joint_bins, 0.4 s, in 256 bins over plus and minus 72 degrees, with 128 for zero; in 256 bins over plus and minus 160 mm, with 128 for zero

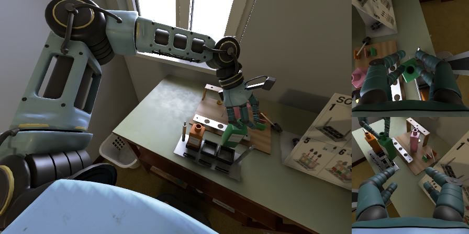R joints 7 52 37 125 -78 99 -111, 398 -305 251, 46 62 -64, 80 -59 0, 60, tips 19 -38 131, 19 38 131, -19 38 131, -19 -38 131. L joints 122 25 -115 97 -30 49 -145, 430 -70 206, -13 -63 -76, -98 22 -1, 19, tips 19 18 131, 19 -17 131, -19 -18 132, -19 19 131. Torso joints 573. Base. Camera 122 33 508, 57 28 -77, 44 -90 0

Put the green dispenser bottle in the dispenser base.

128 128 128 128 128 128 128 136 128 128 128 128 128 128 128 128 128 128 128 128 125 142 130 140 126 141 112 43 128 128 128 128 128 128 128 128 127 128 127 128 128 128 128 128
